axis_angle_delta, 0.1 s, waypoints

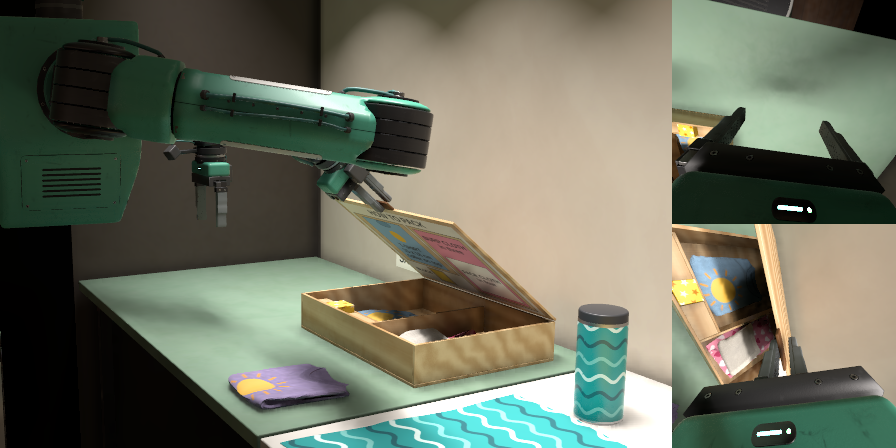R 615 1 287, 75 7 -66, 66 8 75, 14. L 378 346 221, 0 -1 -100, -10 99 -1, 110. Base. Camera -74 -1432 493, 38 91 -15, 92 -39 0

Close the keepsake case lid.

right position: -1.2 -0.1 -1.4; rotation: 0.07 -1.00 -0.02 1.9; gripper: 1.4
left position: 0.0 0.1 -0.1; rotation: 0.02 0.10 -1.00 0.4; gripper: 10.9
base: 0.0 0.0 0.0
